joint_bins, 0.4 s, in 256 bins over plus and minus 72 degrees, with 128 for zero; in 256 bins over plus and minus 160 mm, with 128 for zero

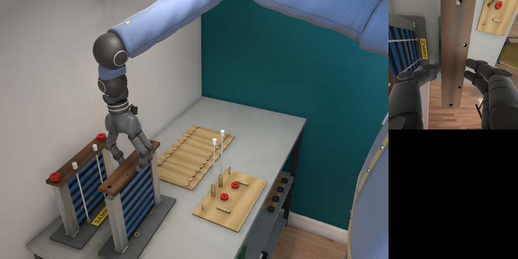R joints 104 16 -116 89 -70 18 -23, 799 -13 282, -8 -1 -100, -99 -9 8, 50, tips 0 -36 176, 15 36 178, -15 36 178. Torso joints 866. Base. Camera 217 637 907, 41 -75 -52, -88 -47 -2

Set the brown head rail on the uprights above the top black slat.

128 127 127 128 129 128 128 58 128 128 128 128 128 128 128 128 128 129 128 128 128
